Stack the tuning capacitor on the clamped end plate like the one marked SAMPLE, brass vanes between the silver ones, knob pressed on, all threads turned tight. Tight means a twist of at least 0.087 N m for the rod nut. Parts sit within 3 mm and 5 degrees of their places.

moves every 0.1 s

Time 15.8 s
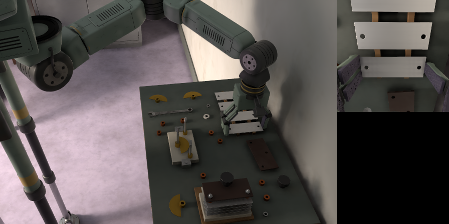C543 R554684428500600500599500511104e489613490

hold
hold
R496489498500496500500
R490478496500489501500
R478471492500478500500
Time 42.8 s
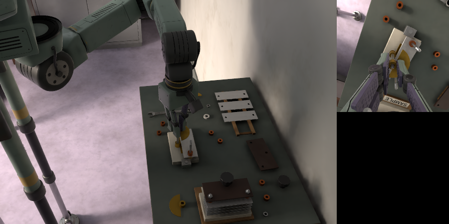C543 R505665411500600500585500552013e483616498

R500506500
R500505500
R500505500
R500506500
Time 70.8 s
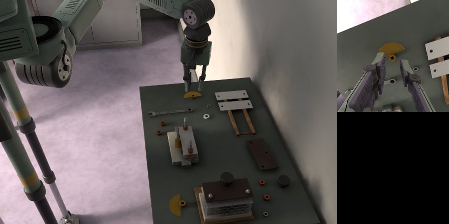C543 R519674466500600499597500477026e447612520

hold
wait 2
R500510499
R499519499
R499523499
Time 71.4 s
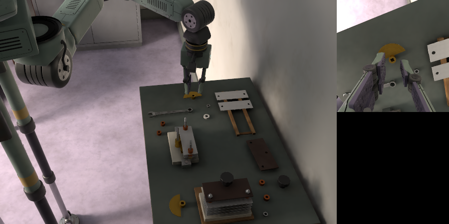C543 R519677465500600500597500477026e447613520

R499517499500500500483
R499511500
hold
hold
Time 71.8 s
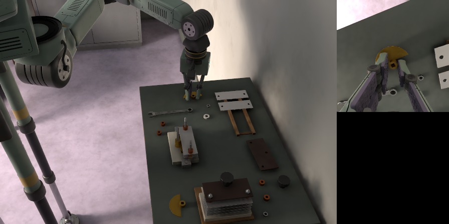C543 R519682465500600500597500477013e448615520

R500500500
hold
hold
hold
hold
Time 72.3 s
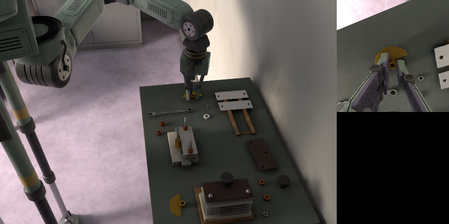C543 R519682465500600500597500477012e447615520

R499487496500503500500
R498474491500508500500
R494466477500520500500
R490467463500532500500
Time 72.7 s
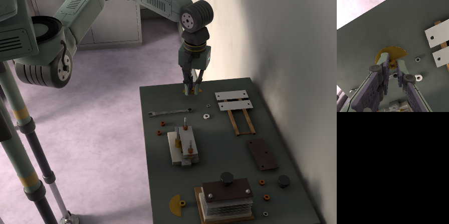C543 R517672459500600500591500459012e448612519

R487473451500541500500
R486479447500544500500
R485483447500545501500
R485483447500546501500
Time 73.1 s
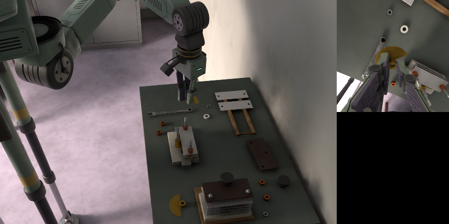C543 R512663438500600501550500413012e460609513

R486483448500545500500
R485483447499545500500
R486487452499541501500
R488492459500535501500
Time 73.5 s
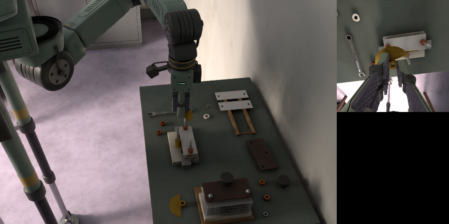C543 R506657418500600500492500400012e475609503

R493501471500525500500
R495507481499516500500
R498508492499507500500
R499505497
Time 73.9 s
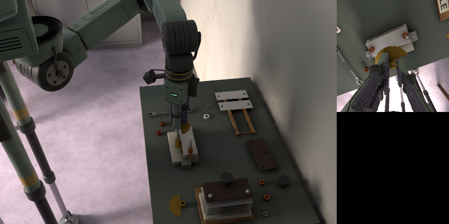C543 R505659411500600500472500404012e482611497

R500501500500500500500
R500500500
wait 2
R500501500
R500502500
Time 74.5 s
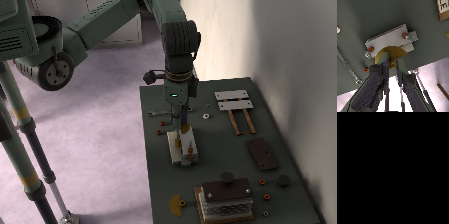C543 R505660411500600500472500404012e482611497

R500504501500499500500
R500505501
R500506500
R501506500
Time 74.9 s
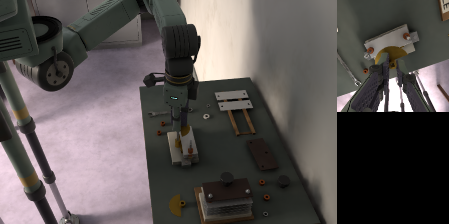C543 R505662411500600500473500404012e482612498

R501506500
R500505500
R500506500
R500506500
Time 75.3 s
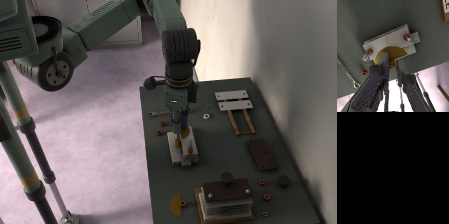C543 R505664411500600500473500404012e482613498

R500506500e499499501
R500506500
R500506500
R500506500
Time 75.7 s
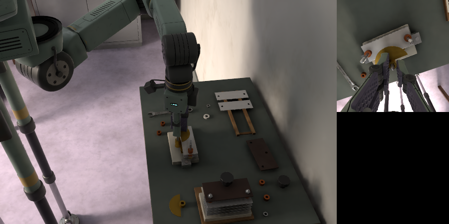C543 R505667411500600500473500404012e482613498

R500506500
R500506500
R500506500
R500506500
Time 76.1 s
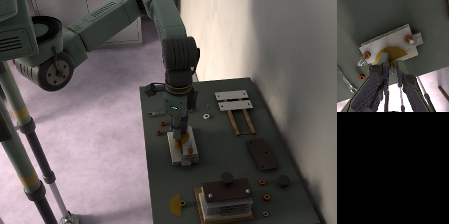C543 R505669411500600500473500404012e482614498

R500506500
R500506500
R500506500
R501505500
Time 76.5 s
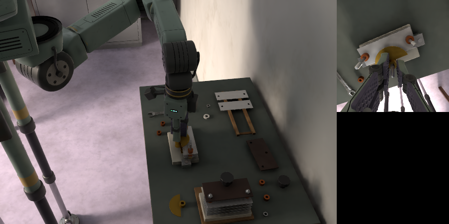C543 R505672411500600500473500404012e482615498

R501505500
R500504500
hold
hold
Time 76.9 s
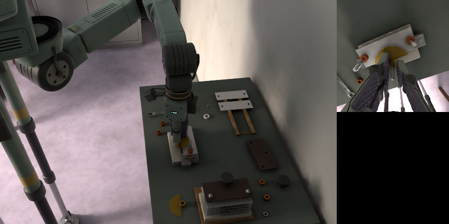C543 R505673411500600500473500404012e483616498

R500501500500500500510
R500501500500500500509
hold
hold
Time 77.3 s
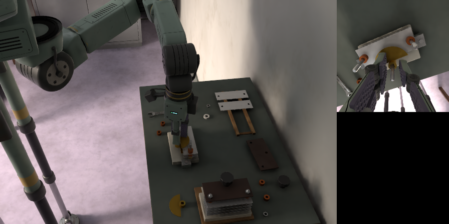C543 R505673411500600500473500404022e483616498

hold
hold
R500487500
R501472501500499500500
R506458507500494500500
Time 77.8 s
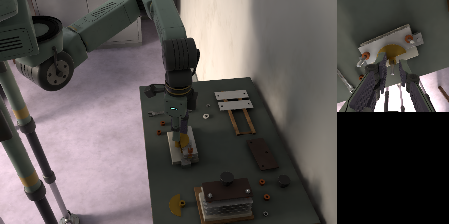C543 R505668411500600500473500404022e482614498

R512455514500486500540
R522472525500474500540
R531493536500463500540
R536511542500457500540
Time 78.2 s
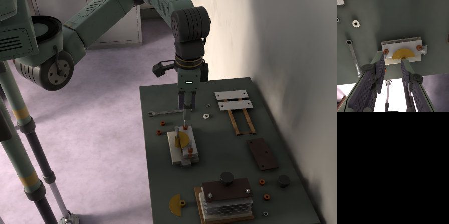C543 R513656420500600500506500400033e476607502

R537517543500455500540
R535518542500457500540
R536518542500456500540
R536518543501456500540
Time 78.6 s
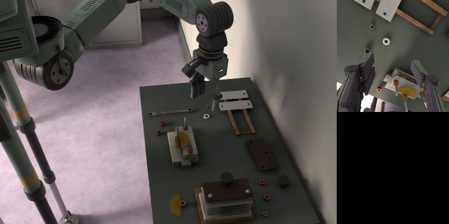C543 R527663438499600499564500423069e469608507

R536518542501457499540
R536518543501457499540
R535517541500458499500
R531516536500462499500
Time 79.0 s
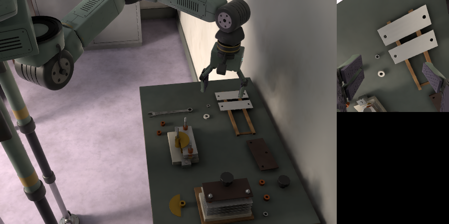C543 R542670455499600499596500473104e468610508

R526515530501468499500
R520512522501477499500
R513509514501485499500
R507505507500492500500
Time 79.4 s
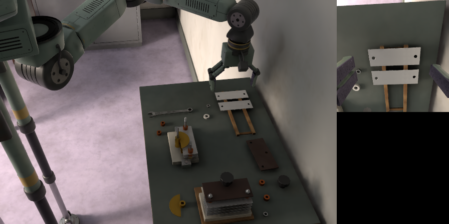C543 R550675465500600500600500509117e470612508

R502502502500497500500
hold
hold
hold
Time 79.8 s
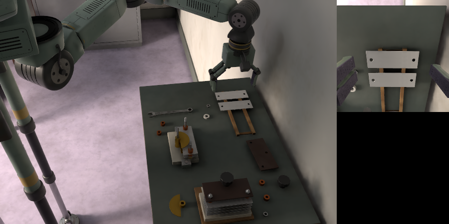C543 R550676466500600500599500511117e470612508

hold
R500510499
R499519499
R499523499
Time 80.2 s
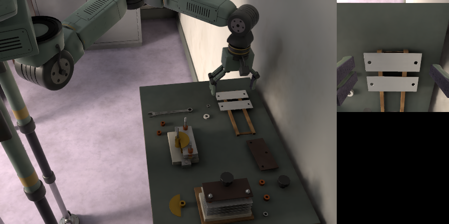C543 R550681466500600500599500511117e471614508

R499518500500501500482
R499510500
R500505500
hold
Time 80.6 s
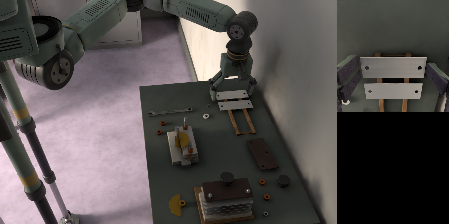C543 R550685466500600500599500510104e471616508

hold
hold
hold
hold
R496489495500504500500
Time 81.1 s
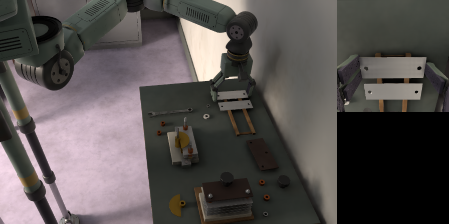C543 R550685466500600500599500510103e471616508

R491478487500510500500
R481473473500521499500
R471477461500532500500
R465480453500539501500
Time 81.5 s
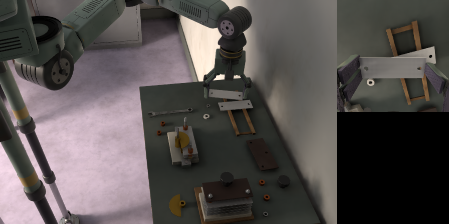C543 R541675453501600500597499476103e469612508

R462481449500543501500
R462483448500543501500
R462483448500544501500
R462482447499545501500
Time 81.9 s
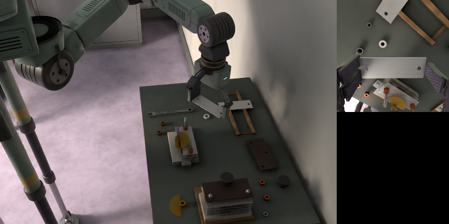C543 R526667432501600501565500424103e472609505

R464484451499541501500
R468488455499537501500
R472493461500532501500
R480501473500523501500
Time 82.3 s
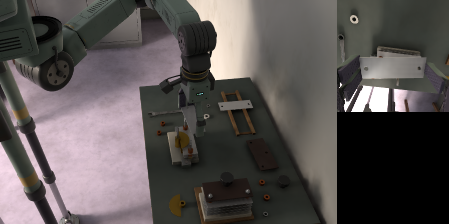C543 R514663415500600500520500402103e479608499

R488508484500514501500
R495508492
R499505497499502500500
hold
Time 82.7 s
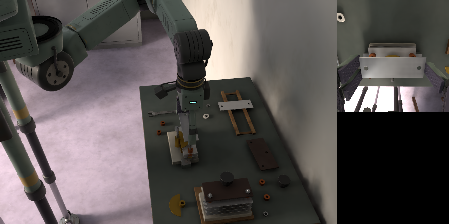C543 R512666411500600500511500401103e482610497

hold
R500500500
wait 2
R500501500
R500502501
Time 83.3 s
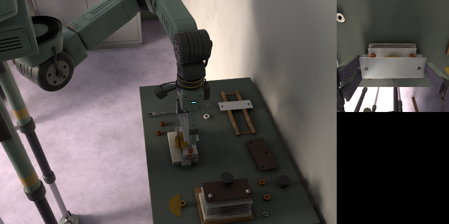C543 R512666412500600499512499401103e482610497

R500504501
R500505500
R500506500
R500506500
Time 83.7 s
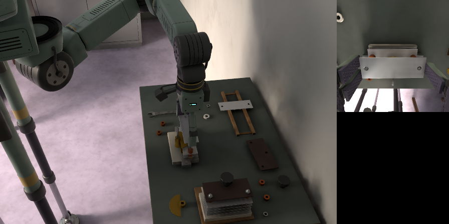C543 R512668412500600500512500401103e482611497

R500506500
R500506500
R500506500
R500506500
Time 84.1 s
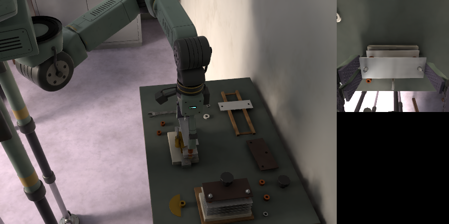C543 R512670412500600500512500401103e482612497

R500506500
R500506500
R500506500
R500506500
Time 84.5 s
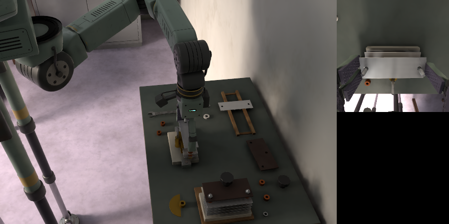C543 R512673412500600499512499401103e482613498

R500506500
R500506500
R500506500
R500506500
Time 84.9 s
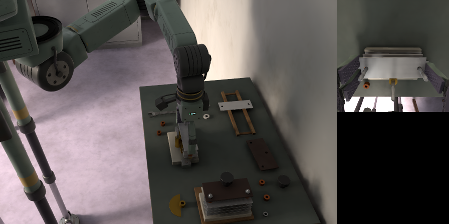C543 R512675412500600500512500401103e483614498

hold
hold
hold
R500500500501500500510
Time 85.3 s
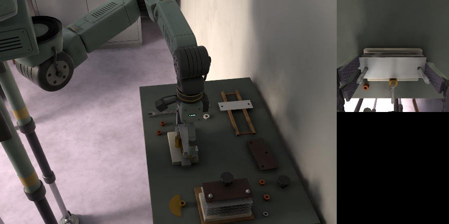C543 R512676412500600499512499401103e483615498

R500500500501500500509
R500500500500500500500
hold
hold
